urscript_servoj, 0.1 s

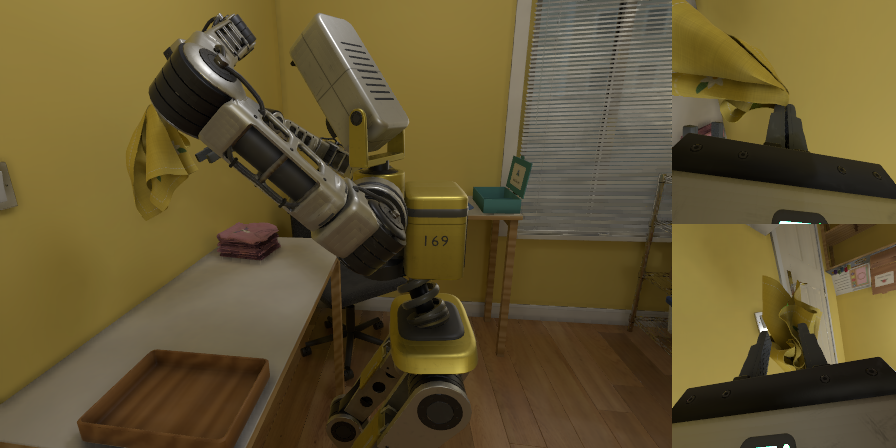R joints 103 59 -69 120 101 -44 12, 436 -69 1213, 50 80 -34, -85 53 0, 36. L joints 137 21 -83 92 80 -82 -26, 473 10 1336, 86 -18 -47, 46 -10 88, 2. Torso joints 368. Base. Camera 16 755 1302, 14 -95 -29, -99 -14 -4
servoj([1.7903, 1.0332, -1.2101, 2.0953, 1.7658, -0.7700, 0.2012]) # right
rq_move(171) # right
servoj([2.3897, 0.3719, -1.4542, 1.6115, 1.4037, -1.4326, -0.4527]) # left
rq_move(251) # left
set_torso([0.368])
set_base([0.000, 0.000, 0.0000])

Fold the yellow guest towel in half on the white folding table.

servoj([1.7788, 0.9628, -1.2408, 2.0703, 1.6812, -0.7435, 0.2533]) # right
rq_move(255) # left
set_base([0.000, 0.000, -0.0002])
